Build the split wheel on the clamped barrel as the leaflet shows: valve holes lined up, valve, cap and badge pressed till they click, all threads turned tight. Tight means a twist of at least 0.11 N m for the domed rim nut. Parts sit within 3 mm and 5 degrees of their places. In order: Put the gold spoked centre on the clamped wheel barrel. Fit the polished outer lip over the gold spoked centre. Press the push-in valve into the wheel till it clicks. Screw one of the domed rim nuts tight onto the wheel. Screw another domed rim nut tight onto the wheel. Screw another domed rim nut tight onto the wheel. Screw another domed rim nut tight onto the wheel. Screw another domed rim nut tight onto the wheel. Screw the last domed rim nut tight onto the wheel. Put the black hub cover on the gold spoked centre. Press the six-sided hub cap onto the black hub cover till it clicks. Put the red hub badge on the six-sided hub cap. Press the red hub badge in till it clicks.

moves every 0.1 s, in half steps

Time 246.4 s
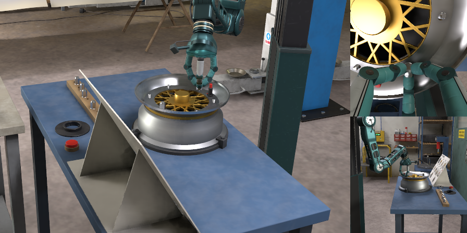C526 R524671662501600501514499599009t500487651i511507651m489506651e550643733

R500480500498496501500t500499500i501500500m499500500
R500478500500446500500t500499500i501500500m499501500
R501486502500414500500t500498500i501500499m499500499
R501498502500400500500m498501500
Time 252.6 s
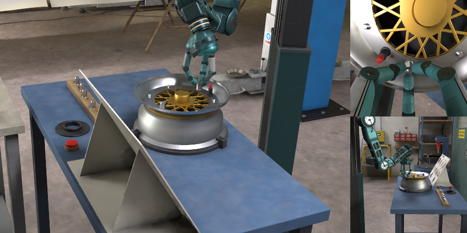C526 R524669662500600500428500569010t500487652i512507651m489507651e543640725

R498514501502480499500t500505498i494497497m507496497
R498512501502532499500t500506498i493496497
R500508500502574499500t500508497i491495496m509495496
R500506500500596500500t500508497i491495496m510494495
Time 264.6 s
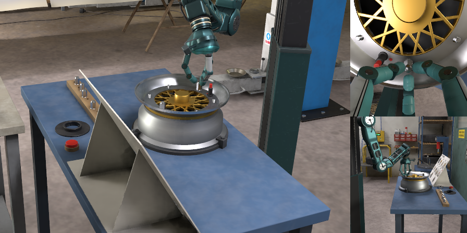C526 R524668663499600500448499586014t500485652i514508652m487508652e546641729

R499522496499404498500i498499501m502499501
R498520499499438498500t500502499i498499499m502499499
R498510501t500506496i493496495m507496495
Rt500506496i492496495m509495494
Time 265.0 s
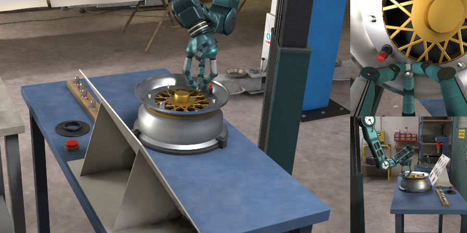C526 R524671662500600500421500561012t500486652i513507652m488507652e543639725

Rt500509496i491495495m511494494
Rt500510496i490494495
Ri489494495m512493494
R498500501500504500500t500511495i488493494
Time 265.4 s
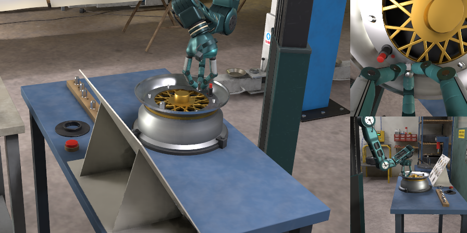C526 R524671662500600500421500562011t500487652i512507652m488507652e543639725

R498500501500534500500t500512494i487493493m514492492
R499500502500572500500t500513494i486492492m515491491
R501500502501596502500t500514493m516491490
R501500502501600502500i485491491m517490490
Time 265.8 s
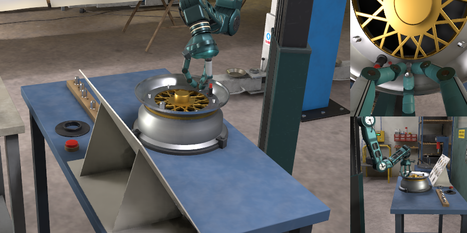C526 R524671662500600501461499592010t500487652i512507652m489507652e546641729

R501500502500600500500t500515492i484490490m517489489
R499498502500596500500t500513494i486492492m515491491
R499490502499566502500t500505498i495497497m506497497
R501482502499522502500t500499500i501500500m499500500
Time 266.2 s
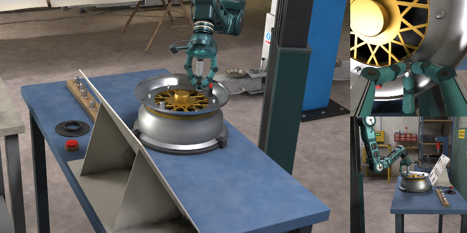C526 R524671662500600501515499599011t500486653i512507652m488507652e551643733

R501480502500468500500i501501500m499501500
R498484501500428500500t500499499i501501499m498501499
R498494501500406500500t500498500i502501500m498501500
R500500500500400500500t500502500i499500501m501499501
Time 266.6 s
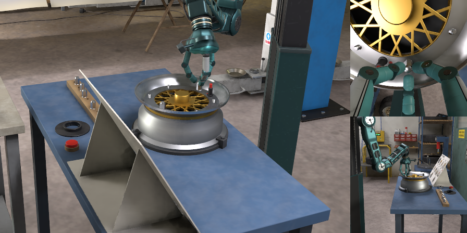C526 R524668663500600500465499594015t500484652i514508652m487508652e548642730

R499512498499400498500t500503499i498499499m503498499
R499522498499404498500t500513494i485491492m515491491
R500520500501436498500t500500501i498499500m501500500
R498514501502480499500t500505498i495497498m507496497
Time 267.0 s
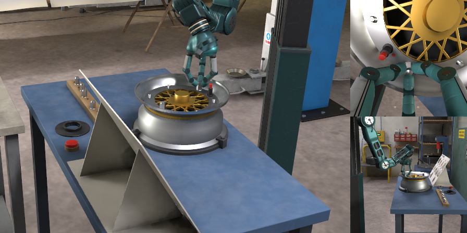C526 R524670663500600500421500561012t500486653i513507652m488507652e542639725

R498512501502532499500t500506497i493496497m507496497
R500506500502574499500t500508496i491495496m509495496
R500504500501596502500t500508496i491495495m510494495
R499504502501604502500t500509496i490494495
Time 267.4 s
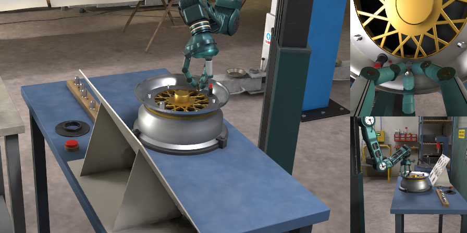C526 R524671662500600501460499592011t500487652i512507652m489506652e546641729

R499504502501604502500t500510495i489493494m512493494
R498504501500600500500t500509496i490494495m510494495
R498494501498566501500t500503498i496498498m504498498
R499486502499524502500t500499500i501500500m499500500
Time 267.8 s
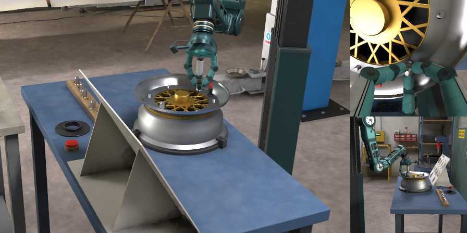C526 R524670663501600501514499599012t500485652i513507652m488507652e550643733

R498484501499472502500t500499500i501501500m499501500
R500486500500430500500t500499500i502501500m499501500
R500494500500406500500t500498500i503502500m498501500
R500500500500400500500t500502500i499500501m501499501
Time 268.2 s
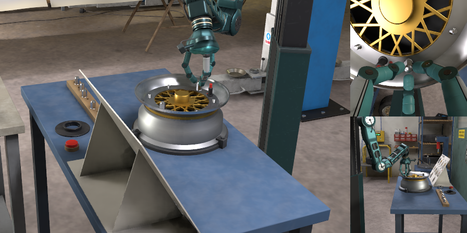C526 R524668663500600501464499593016t500484653i515508652m487508652e548642730

R498512499499400498500t500504499i497498499m503498499
R498520499499404498500t500513494i485491492m515491491
R498518501499436498500t500499500i500500501m501500500
R498512501500480500500t500506497i493496497m507496496
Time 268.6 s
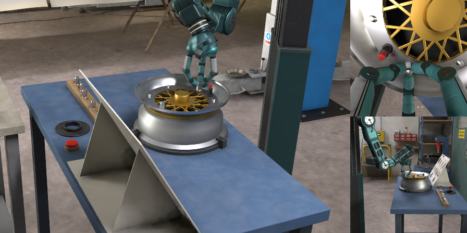C526 R524670663500600500421500561012t500486652i513508652m488507652e542639725

R498510501502534499500m508495496
R500506500502574499500t500508497i491495495m509494496
R500504500500596500500t500509496i490494495m510494495
R500504500501602502500t500509496i489494494m511493494
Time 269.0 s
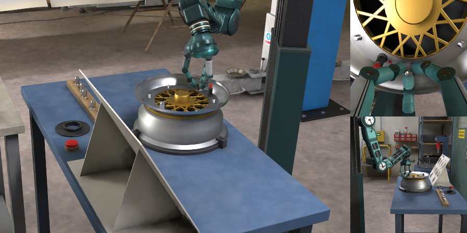C526 R524671663501600500460500592010t500486652i512507652m489506652e546641729

R500504500501604502500t500510495i488493493m512493493
R498502501501600502500t500509496i490494494m510494494
R498494501498566501500t500503498i496498498m504498498
R498486501498524501500t500499500i501500500m499500500
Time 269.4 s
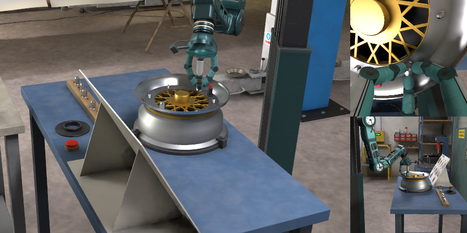C526 R524671663501600501514499599012t500485652i513507652m489507652e551643733

R498484501499472502500t500499500i501501500m499501500
R498484501501430502500t500499500i502501500m499501500
R500492500500406500500t500498500i502501500m498501500
R499500498499400498500t500501501i499500501m501500501
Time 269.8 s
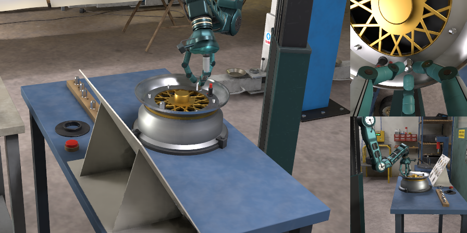C526 R524668663500600501465499594015t500484652i514508652m487508652e548642730

R499512498499398498500t500503499i497498499m503498499
R498522499499404498500t500513494i485491491m516491491
R500518500499436498500t500501500i500500501m501500500
R498512501t500507497i491495496m511494495
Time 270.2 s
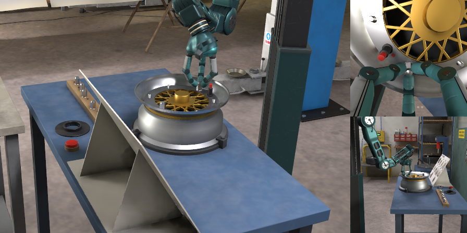C526 R524671663500600500421500561012t500486652i513508652m488507652e542639725

Rt500516492i480489488m521488486
Rt500524485i470483476m529483476
Rt500522487i473485480m527485480
Rt500520488i475486482m525486482
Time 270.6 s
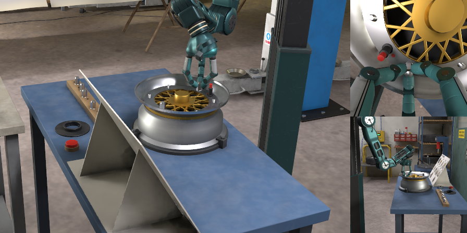C526 R524671663501600500420501560009t500487651i512507651m490506651e542639725

R500502500501508502500t500519489
R500504500501538502500i476486483
R500504500501574502500
R498504501500596500500
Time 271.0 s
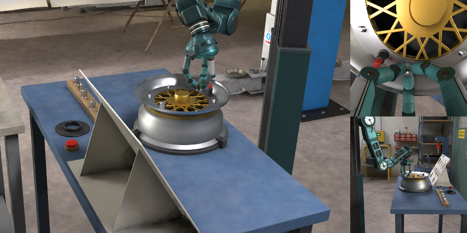C526 R524671663500600500445500583009t500487651i512507651m490506651e545641727

R498504501500602500500
R498504501501602502500
R498502501501600502500t500516492i480489487m520489487
R498494501501566502500t500506497i492495496m508495496
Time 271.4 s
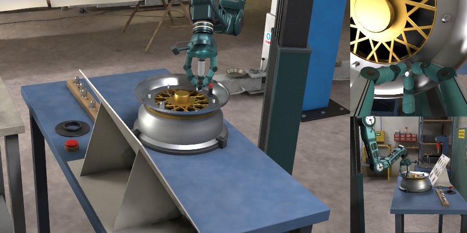C526 R525671662501600501510499599009t500487652i512507651m490506651e550643733

R498484501498524501500t500499500i501500500m499500500
R498482501498470501500
R498484501498430501500t500499499i501501499m499501499
R501494502500406500500t500498500i502501500m499501500
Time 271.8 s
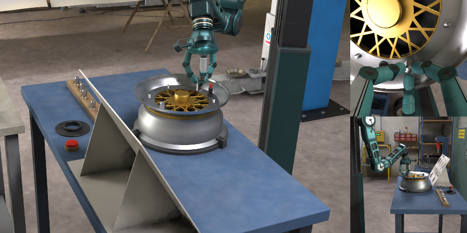C526 R524668663500600500482500598012t500486651i513507651m488507651e549642732

R500500500500400500500t500500501i500500501m500500501
R498512499500400500500t500503499i496498498m504498498
R498522499499404498500t500515492i480489488m519489487
R500518500501436498500t500499501i501501501m499501501
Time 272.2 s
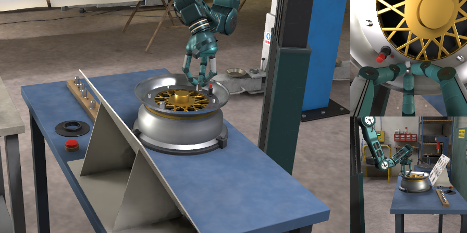C526 R524670662500600500424500565008t500488650i511506650m490506650e543640726

R500514500502480499500t500502499i496498499m505497498
R500514500502532499500
R500510500502574499500t500505498i494496497
R500504500500596500500t500505498i493496496m507496496
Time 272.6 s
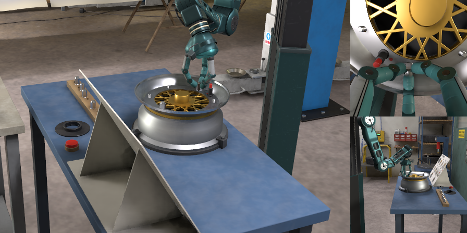C526 R524671663501600501444500583011t500486651i512507651m489507651e544640727

R500504500501602502500t500506498i492495496m509495496
R500504500501604502500t500507497i491495495m510494495
R498504501501600502500t500506497i492496496m508495496
R498494501498568501500t500502499i497498499m503498499
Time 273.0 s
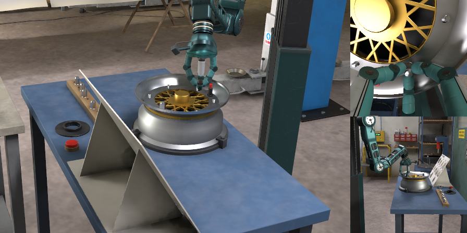C526 R524671663501600501509499600011t500486651i512507651m489506651e550643733

R498486501498524501500t500499500i501500500m499500500
R498484501499472502500t500499500i501501500m499501500
R500486500501430502500t500498499i502501499m498501499
R500494500500406500500t500498500i502501500
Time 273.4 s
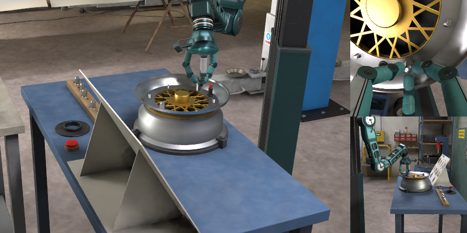C526 R525668663500600501482499598015t500484651i514508651m487507651e549642732

R498500499499400498500t500500501i500500501m500500501
R498512499499400498500t500502501i498499501m502499501
R499522498499404498500t500503501
R500518500499436498500t500502499i497498499m503499499
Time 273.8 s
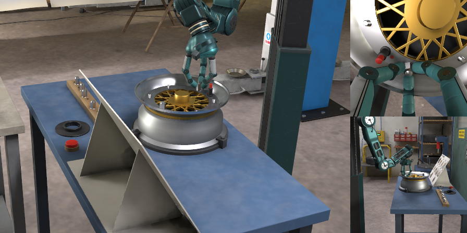C526 R524671662500600501424500565014t500485653i514508653m487507653e543640726

R500508500500480500500t500505497i493496496m508496496
R500502500500532500500t500507497i490494495m510494495
R500500500500572500500t500508497m511494494
R501500502500594500500t500508497i490494495m511493494
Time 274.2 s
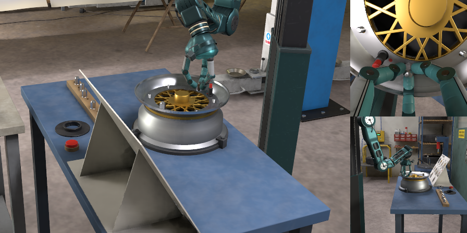C526 R524672663500600501445500584011t500486652i512507652m489507652e545641727

R501500502501602502500t500509496i489494494m512493493
R500500500501602502500t500510495i488493493m513493492
R500498500499596502500t500508496i490494494m511494494
R500490500499564502500t500503499i496498498m504498498
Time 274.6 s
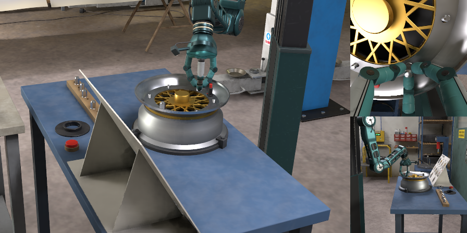C526 R524672662500600501511499599011t500486652i512507652m489507652e550643733

R500482500498522501500t500499500i501500500m499500500
R500480500500468500500t500499500i501501500
R498486501500426500500t500498500i501501500m499501500
R498494501500406500500t500497500i502501500m497502500
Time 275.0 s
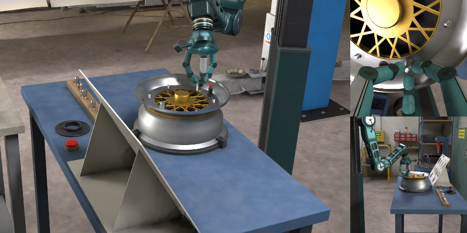C526 R524668663500600501482499598014t500484652i513508652m487507652e549642732

R500500500500400500500t500502500i499499500m501499500
R500512500499400498500t500504499i496498499m504498499
R500522500499404498500t500513494i484491491m517490491
R500518500501436498500t500501500i499500500m501500500
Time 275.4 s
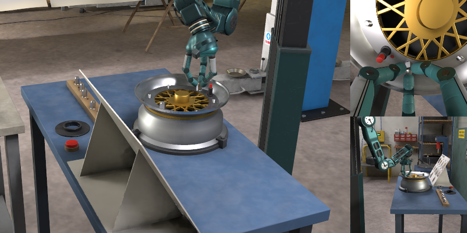C526 R524670662500600499424500565010t500487651i512507651m489506651e543640726

R500514500502474499500t500504498i495497497m506497497
Rt500505498i494496497m507496496
Rt500507497i491495496m508495496
Ri491495495m509495495
Rt500507497i490494495m510494495
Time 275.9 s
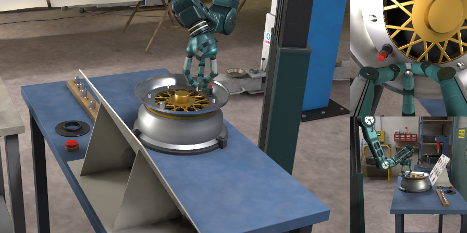C526 R524671662500600500420500560011t500486651i512507651m489507651e542639724

R500506500500506500500t500508496i489494494m511494494
R500506500502538499500t500509496i488493494m512493494
R500506500502576499500t500510496i487492493m513492493
R500506500501598502500t500511495i486492492m514492492
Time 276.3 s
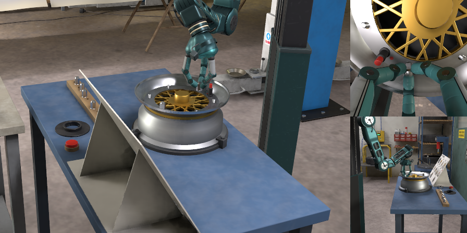C526 R524671662500600501438500578010t500487651i512507651m489507651e544640727

R501506502501602502500i485491491m516491491
R501506502500604500500t500512494i484491491m516491490
R498504501500600500500t500510495i486492492m514492492
R498496501499568502500t500504498i495497497m505497497
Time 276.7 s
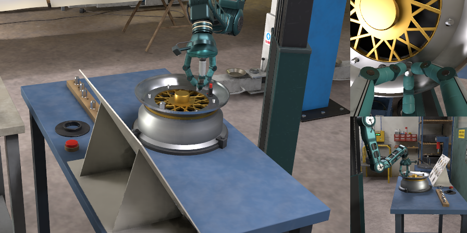C526 R524671662501600501503499600010t500487652i512507651m489506651e550643733

R500486500499524502500t500499500i501500500m499500500
R500484500500472500500t500499500
R498486501500430500500t500499500i501501500m499501500
R499494502500406500500t500497500i502501500m497502500
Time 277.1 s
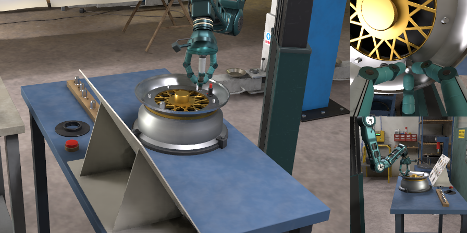C526 R524669663500600501491499600012t500485652i513507651m488507651e549642731

R500500500500400500500t500496500i503502500m496502500
R499510498499400498500i503502501m496502501
R498522499499404498500t500501501i500500501m500500501
R498518499499436498500t500504501i498499501m503499501
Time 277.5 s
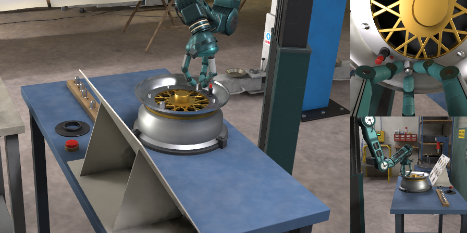C526 R524671663500600501428499570020t500482652i516509652m484509652e543640726

Ri496498500m504498500
R500500500500496500500t500506500i496498500m504498500
Rt500501499i496497500m502499500
Rt500502499i499499500
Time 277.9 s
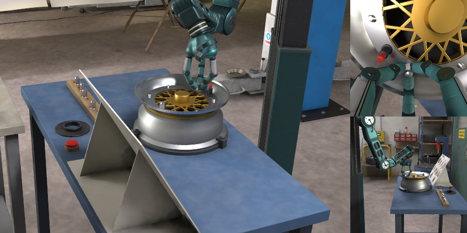C526 R524671662500600500420500561013t500485654i513508653m487507653e542639725

Rt500513493i485491491m515491491
Rt500523487i474485480m527484480
Rt500525485i472484478m529483477
R501500502t500527483i470483475m531482474
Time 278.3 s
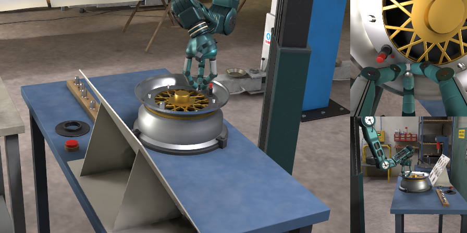C526 R524672662500600501420500561009t500487652i511506652m489506652e542639725

Rt500529481i467481471m534481470
Rt500531478i464479466m536479466
hold
Ri465480467
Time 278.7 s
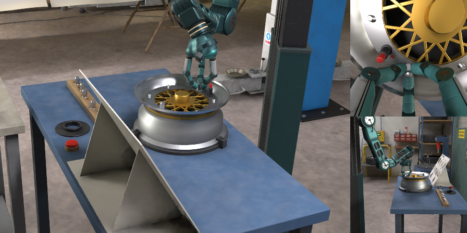C526 R524672662500600500420500561008t500488652i511506651m489506652e542639725

hold
hold
R499498504
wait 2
R499498504500506500500
R499498504500518500500
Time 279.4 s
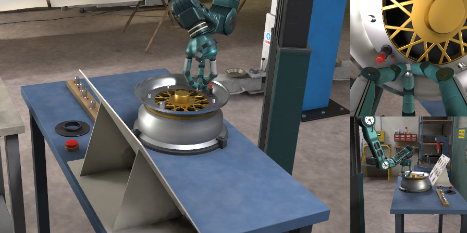C526 R524672662500600500421500561008t500488652i511506651m489506651e543640725

R499498504500532500500
R499498504500544500500
R499498504500552500500
R499498504501556502500
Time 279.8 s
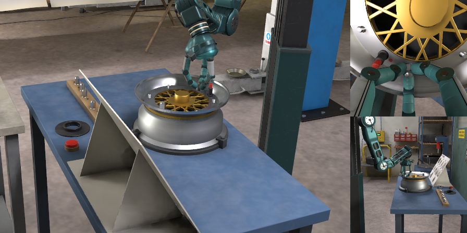C526 R524672662501600500441500581009t500487652i511506651m489506652e545641728

R499498504501556502500
R499498504500556500500
R499498504500556500500
R499498504501558502500
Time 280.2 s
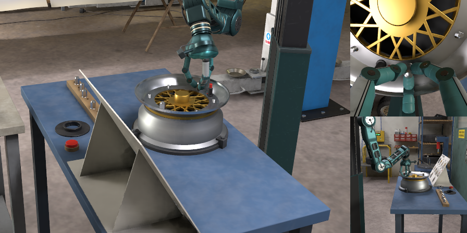C526 R524672662501600501475500597009t500487652i511506651m489506651e548642732

R499498504501558502500
R499498504499556502500
R499498504498546501500
R499498502500528500500
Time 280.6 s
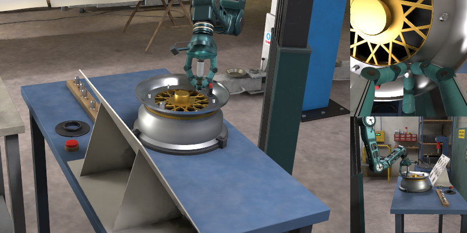C526 R524672662500600500511500599009t500487652i511506651m489506652e551643734

hold
hold
R499488504501500502500t500525484i470483475m531482475
R499478504501492502500t500510495i487493493m513492493
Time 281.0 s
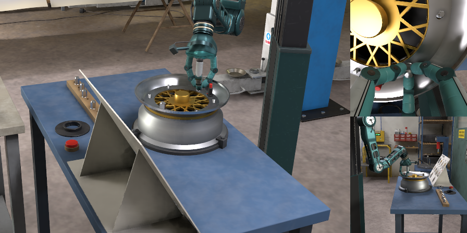C526 R524672663500600501514499599009t500487652i511506651m489506652e551643734

R499476502500462500500t500500499i501500500m499500500
R499476504498428499500t500499500
R499482504498408499500t500499499i501501499m499501499
R501498502500402500500t500498500i503501500m498501500
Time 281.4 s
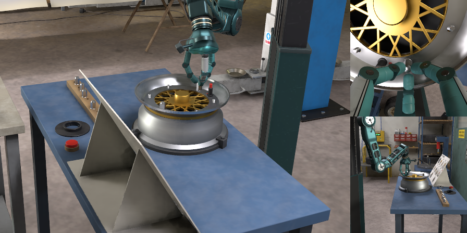C526 R524668663500600500471500596012t500485652i512507651m488507652e547642730

R499514498500400500500t500497500i504502500m496502500
R499524496499406498500t500499501i499500501m501499501
R499518496499440498500t500499501m503498501
R500506500i501501500
